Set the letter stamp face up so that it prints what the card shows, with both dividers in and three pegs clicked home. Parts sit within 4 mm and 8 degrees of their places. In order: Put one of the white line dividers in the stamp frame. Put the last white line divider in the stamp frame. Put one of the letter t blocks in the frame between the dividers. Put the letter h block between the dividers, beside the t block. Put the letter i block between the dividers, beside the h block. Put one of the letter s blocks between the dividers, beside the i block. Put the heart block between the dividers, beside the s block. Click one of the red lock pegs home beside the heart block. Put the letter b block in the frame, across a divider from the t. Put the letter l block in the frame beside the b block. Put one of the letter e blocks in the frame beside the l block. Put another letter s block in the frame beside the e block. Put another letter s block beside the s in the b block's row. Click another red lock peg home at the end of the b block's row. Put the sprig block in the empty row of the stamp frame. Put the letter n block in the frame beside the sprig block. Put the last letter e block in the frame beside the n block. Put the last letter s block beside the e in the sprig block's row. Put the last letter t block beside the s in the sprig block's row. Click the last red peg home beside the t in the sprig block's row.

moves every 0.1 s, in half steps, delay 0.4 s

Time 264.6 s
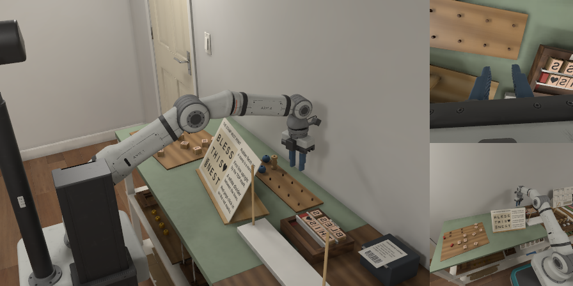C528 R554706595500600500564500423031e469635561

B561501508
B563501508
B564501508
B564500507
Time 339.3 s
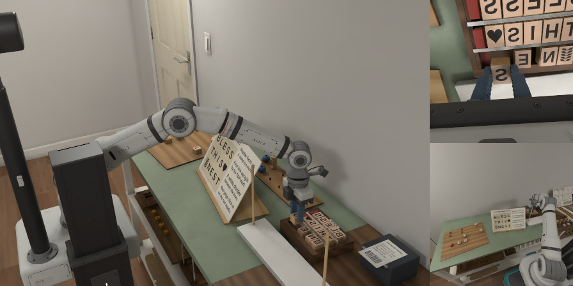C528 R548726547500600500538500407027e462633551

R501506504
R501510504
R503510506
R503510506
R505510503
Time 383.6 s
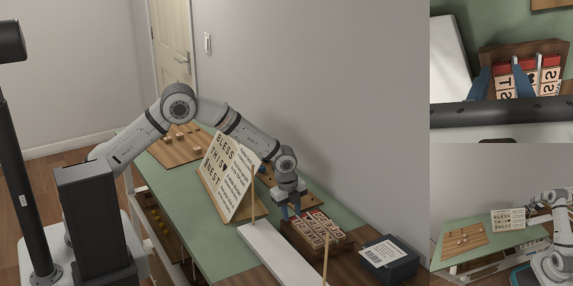C528 R546730554514599506591485538035e463618541

R500500500
R498504500
R498506500
R500506500
R500506500
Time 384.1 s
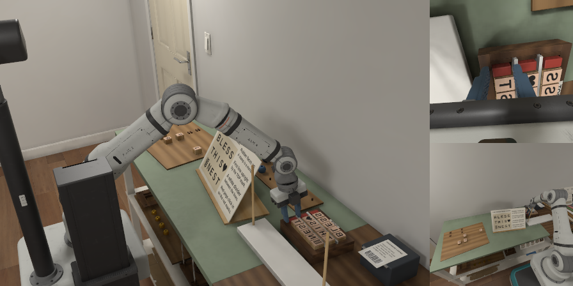C528 R546731554514599506591485538035e463619541

R500506500
hold
hold
hold
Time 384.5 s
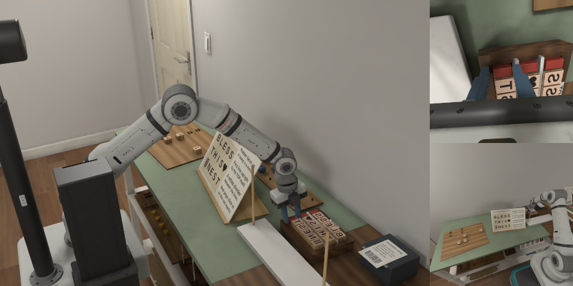C528 R546732554514599506591485538035e463619541

R500502500500500498496
R502502502
R500502502500500500496
R500502500500500502496
hold
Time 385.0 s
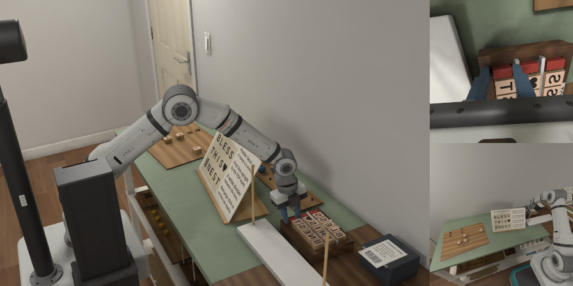C528 R546733554514599506591485538035e464619541

R500502500500500500496
hold
hold
R500504500
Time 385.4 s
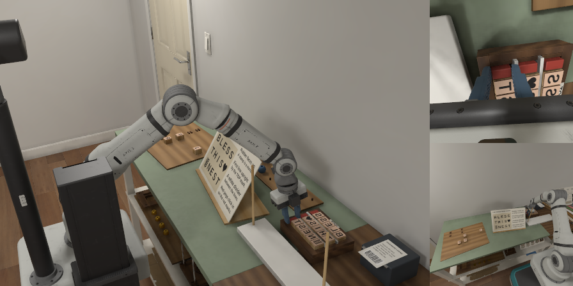C528 R546733554514599506591484538030e464619541

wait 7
R500502500
R500500500
R500496500
R500494500
hold
hold
R500494500
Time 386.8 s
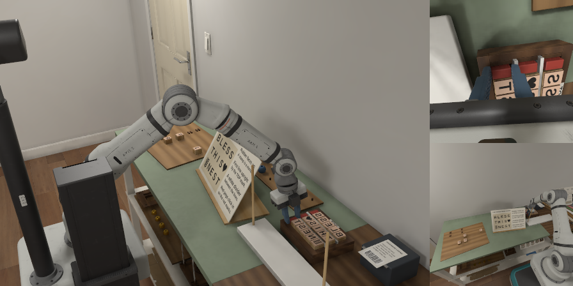C528 R546733554515599506591484538030e464619541

R500488502
R502482502
R502480502
R502482502
R502486502
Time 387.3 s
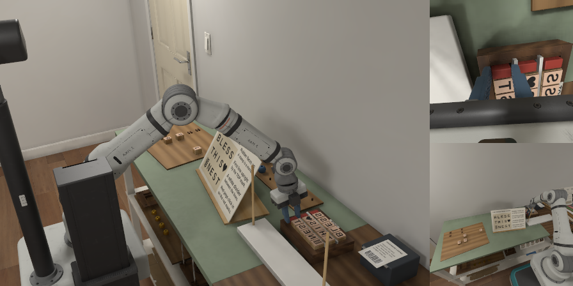C528 R546732554514599506591484538030e463619541

hold
hold
hold
R500502500
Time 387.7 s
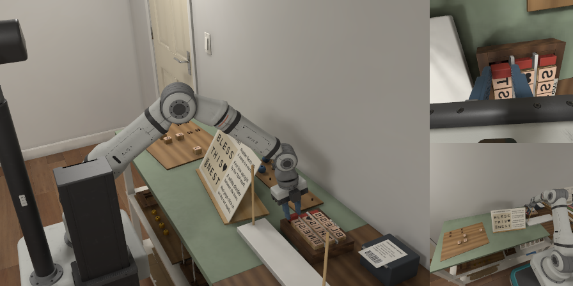C528 R547728555515599506591484538030e462617541

R500506500
R500510500
R498512500
R498512500
R500510500
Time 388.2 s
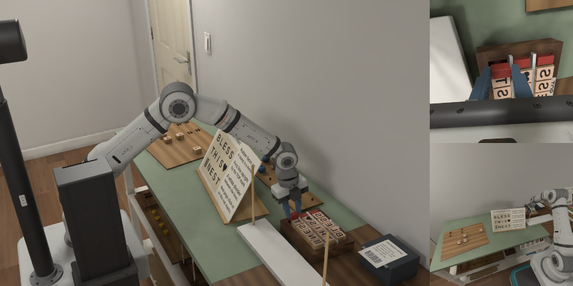C528 R547727555515599506591484538030e462617541

R500508502
R500506502
R500506500
R500506500
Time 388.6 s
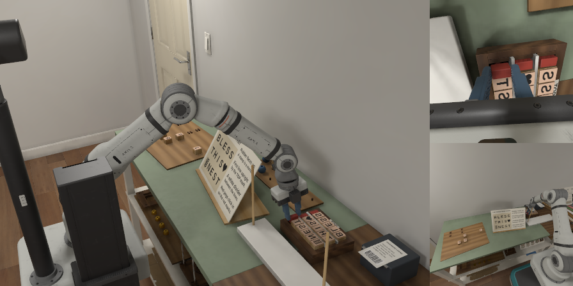C528 R547730555514599506591484538030e463618541

R500506500
hold
R500502500
hold
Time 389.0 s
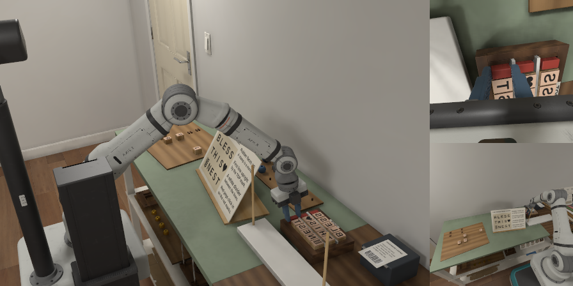C528 R547731555515599506591484538030e463619541

hold
hold
R500500500500500500510
R500500500500500500504
hold
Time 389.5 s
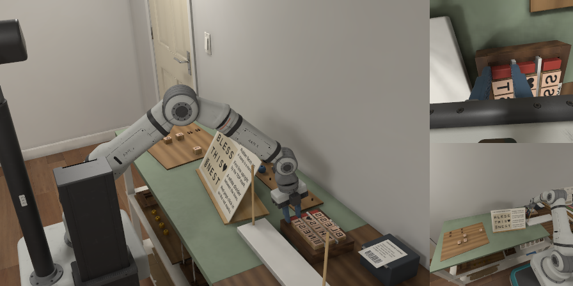C528 R547732555514599506591484538030e464620541

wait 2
R498496500
R498492500
R498488500
R500488500498500502500
R500488500496500509500
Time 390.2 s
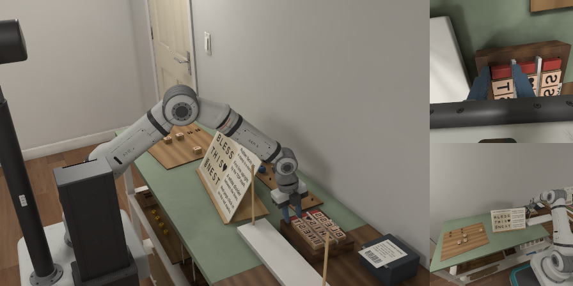C528 R547732555514599506591484538034e464620541

R500492502493500518500
R500496502491500520500
R500500500491500520500
hold
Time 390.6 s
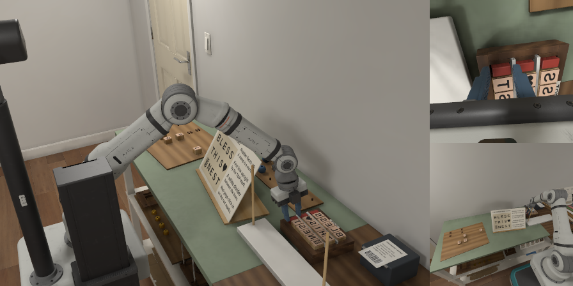C528 R547730555513599505591486538034e463619541

hold
hold
R500500500500502500466
hold
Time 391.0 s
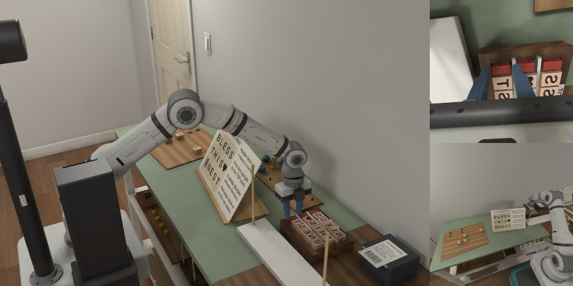C528 R547729555500600500592500539034e466623543

R500500500500500500500
hold
hold
hold
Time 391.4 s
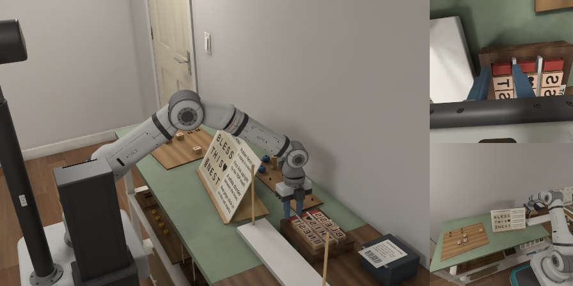C528 R547729555500600500593500538034e467624543

hold
hold
hold
R500506502
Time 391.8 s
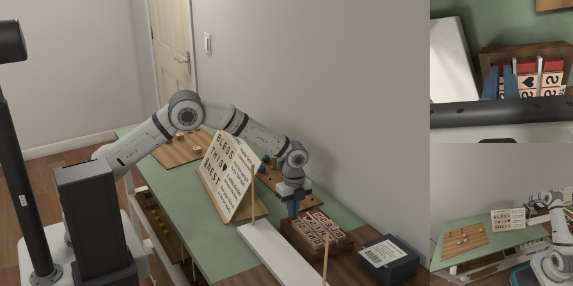C528 R547729555500600500592500538002e467624543

R500512502
R500516502
R500516500
R500518500
R500522500
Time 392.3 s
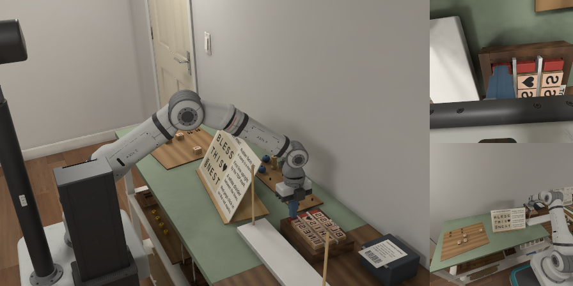C528 R547730555500600500592500538000e467624543

R500522500
R500522500
hold
hold
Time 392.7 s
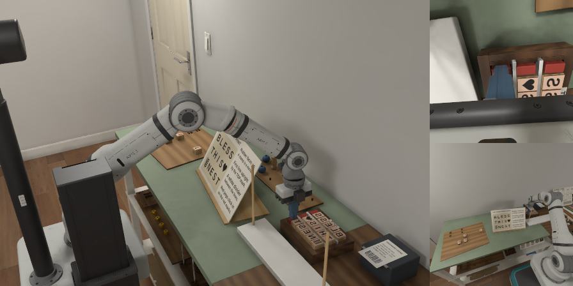C528 R547731555500600500592500538000e468625543

R500508500
R500494498500502500500
R499478496500518500500
R498466490500538500500
R494464479500566500500
R494472465500588498500
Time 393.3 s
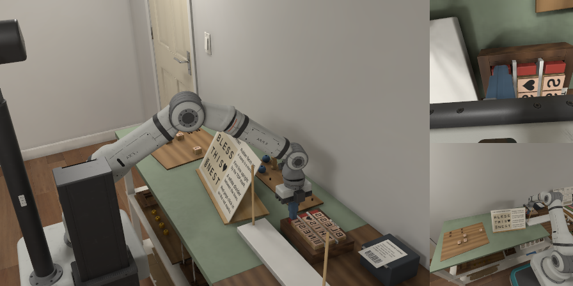C528 R547731555500600500592500538000e468625543

R489482451500604498500
R487492441500610500500
R486500435500610500500
R487508437500606500500
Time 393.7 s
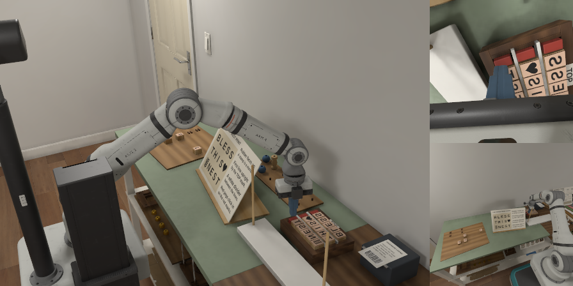C528 R546725552500600500600500506000e466622542

R488516445500592500500
R491524459500574500500
R495530472500548500500
R498530486500526500500
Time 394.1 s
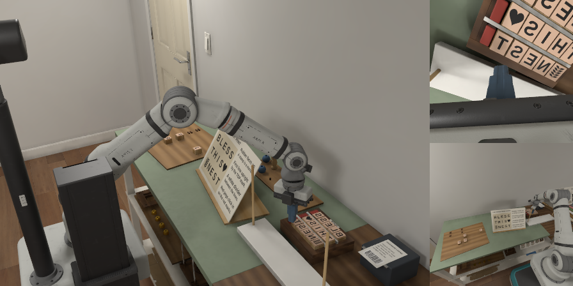C528 R544724540500600500577500436000e464619537

R499522494
hold
hold
hold
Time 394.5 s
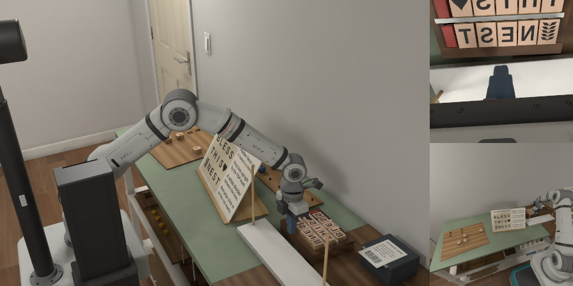C528 R542729533500600500540500409000e464619532

hold
R500514502
R500528502500502500500
R502532502
R504524501
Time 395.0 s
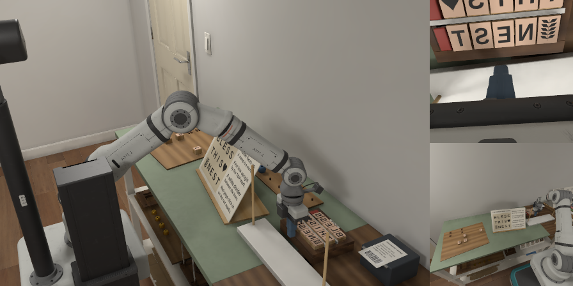C528 R542731532500600500538500408000e465620532

R505516503
R507508505
R509502504
R511500504
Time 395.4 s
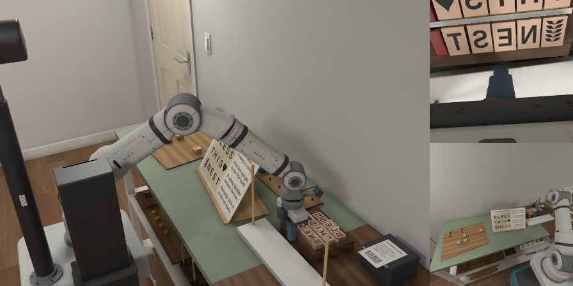C528 R542735532499600500538500407000e467623532

R518500507
R526500512
R531502513
R531500513
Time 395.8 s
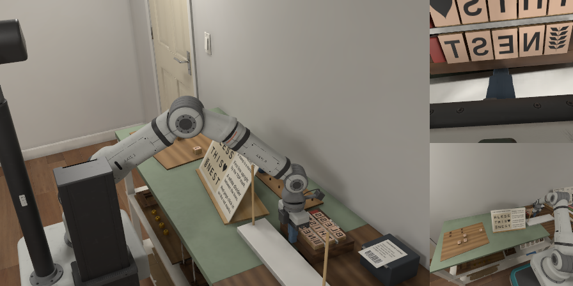C528 R543738533500600500538500407000e468625532

R531500513
R531500513
R526500512
R520500509
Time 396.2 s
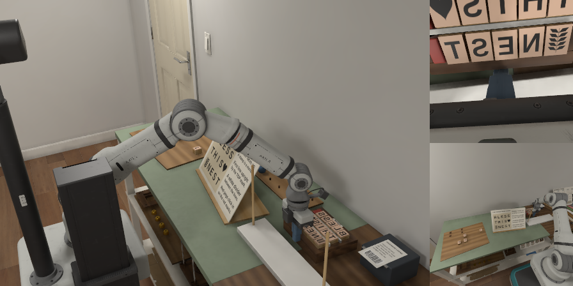C528 R547738535499600500538500407000e470628533

R514500508
hold
hold
R496498499502500498540
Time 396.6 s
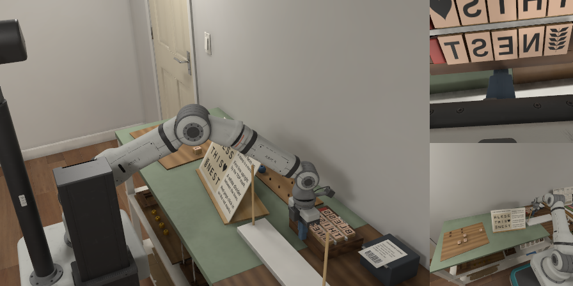C528 R552738537499600500538500407000e472632534

R489494496502500498540
R487484494500500498540
R489468496500500500540
R496448499500500500540
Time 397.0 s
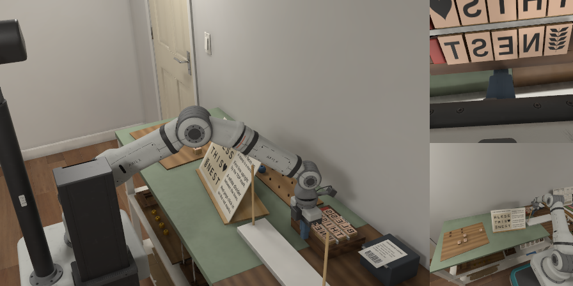C528 R553738537499600500538500407000e473633534

R505430503500500500540
R524408512500500500540
R544396520500500500540
R560396526500500500540
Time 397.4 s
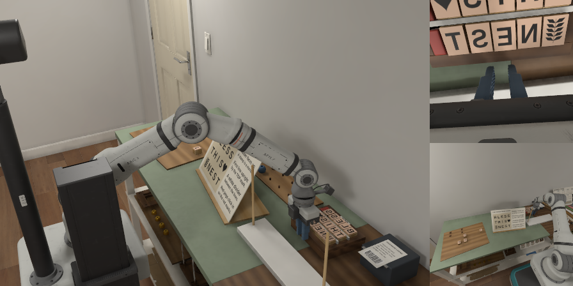C528 R551735536500600500538500407025e471629534

R562410527500500500540
R553434523500500500540
R538460518
R520482509
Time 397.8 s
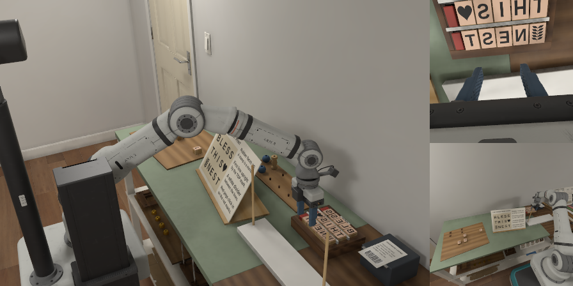C528 R556717538501600500538500407061e469625534

hold
hold
hold
R500500502
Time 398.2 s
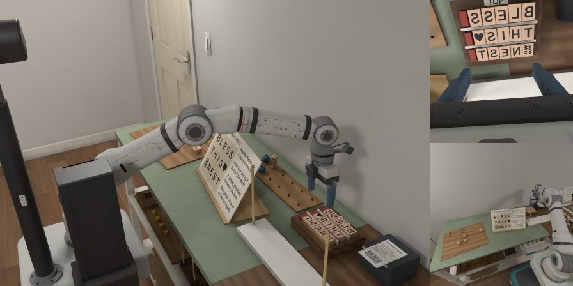C528 R566703543501600500538500407097e473634537

hold
hold
hold
hold
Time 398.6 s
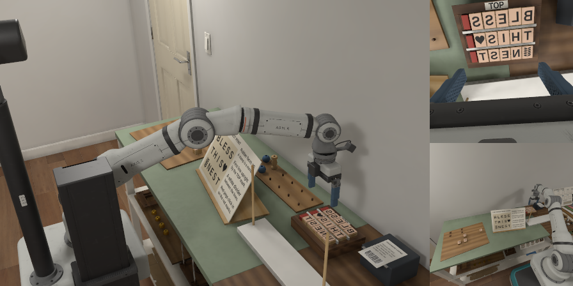C528 R567702543501600500538500407110e474636537

hold
hold
hold
hold
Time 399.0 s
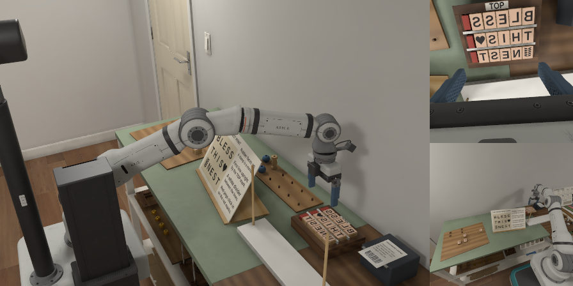C528 R567702543501600500538500407110e474636537

R500500500
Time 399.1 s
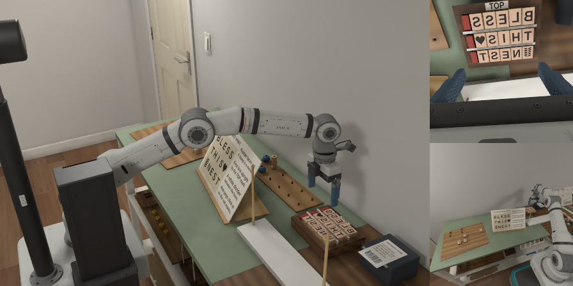C528 R567702543501600500538500407110e474636537

done
